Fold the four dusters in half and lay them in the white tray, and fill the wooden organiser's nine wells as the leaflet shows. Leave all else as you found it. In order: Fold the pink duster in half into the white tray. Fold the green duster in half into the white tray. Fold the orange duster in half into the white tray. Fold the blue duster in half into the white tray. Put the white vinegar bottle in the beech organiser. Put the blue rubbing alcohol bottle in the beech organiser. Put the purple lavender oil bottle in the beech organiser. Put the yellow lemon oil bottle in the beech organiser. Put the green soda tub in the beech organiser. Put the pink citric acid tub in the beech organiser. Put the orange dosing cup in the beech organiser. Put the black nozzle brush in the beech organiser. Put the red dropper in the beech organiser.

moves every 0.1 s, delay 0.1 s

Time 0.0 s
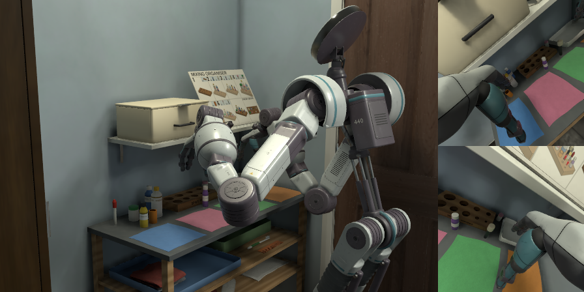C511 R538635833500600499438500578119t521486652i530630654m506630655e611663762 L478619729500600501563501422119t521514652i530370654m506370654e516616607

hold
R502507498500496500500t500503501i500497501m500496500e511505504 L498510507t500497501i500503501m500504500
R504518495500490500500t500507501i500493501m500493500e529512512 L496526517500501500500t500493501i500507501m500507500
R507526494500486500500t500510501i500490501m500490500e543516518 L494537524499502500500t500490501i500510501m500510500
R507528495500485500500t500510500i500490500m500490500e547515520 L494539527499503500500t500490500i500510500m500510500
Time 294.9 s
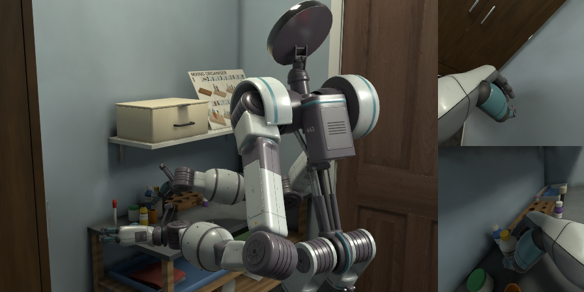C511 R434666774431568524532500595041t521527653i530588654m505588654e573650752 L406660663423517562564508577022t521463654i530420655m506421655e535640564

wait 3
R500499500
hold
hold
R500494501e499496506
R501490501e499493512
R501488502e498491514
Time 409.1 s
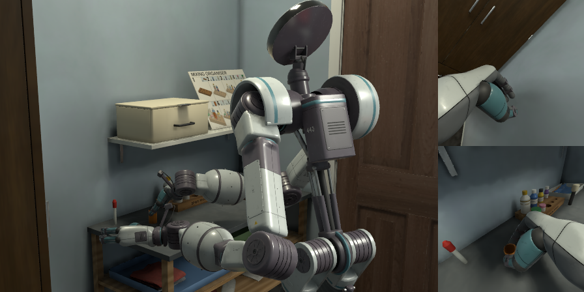C511 R433671753436577508512500599016t521531653i523581655m509554584e572647756 L406660663423517562564508577022t521463654i530420655m506421655e535640564

hold
Rm500501497
hold
R501497501e500497504
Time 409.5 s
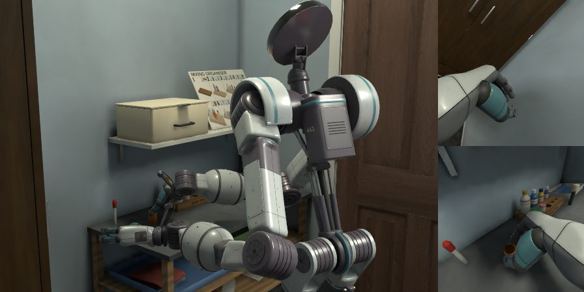C511 R433671753436577508512500599017t521531653i524581655m509555580e572647756 L406660663423517562564508577022t521463654i530420655m506421655e535640564

R503493502m500501498e500494510
R505489504e501491515
R506489505e501490516
R511489510e507491517
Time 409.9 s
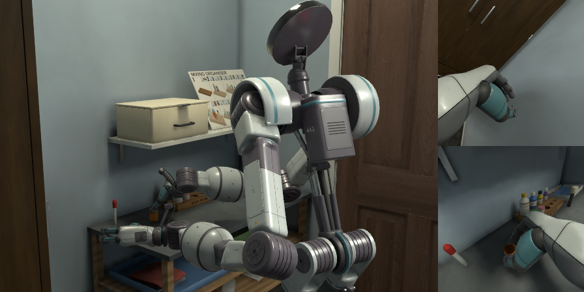C511 R434668754436576508512500599017t521531653i524581655m509556578e572645759 L406660663423517562564508577022t521463654i530420655m506421655e535640564

R518489517e516495518
R524491523e524498519
R527491525e527498519
R527490525e527497519
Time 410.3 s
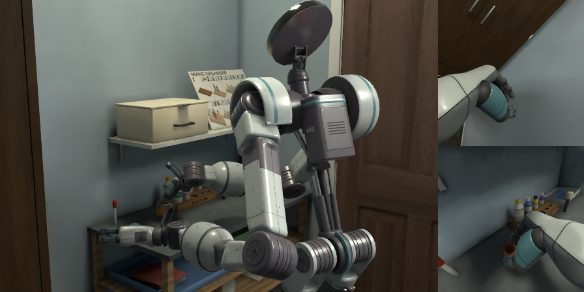C511 R442664762436576508512500599017t521531653i524581655m509556578e578643767 L406660663424517562564508576022t521463654i530420655m506421655e535640564

R526490524e527496518
R525493526e528496518
R525495530500499500500e530495518
R525499532e534499513
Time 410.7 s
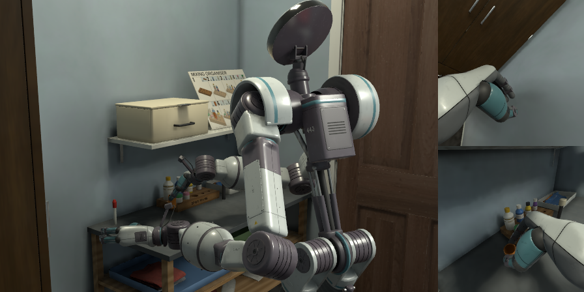C511 R453660773436576508512500599017t521531653i524581655m509556578e590641775 L406660663424517562564508576022t521463654i530420655m506421655e535640564

R525498534500498500500e535500510
R526498533500498500500e535497512
R526498533500498500500e534493515
R525498533e533491515
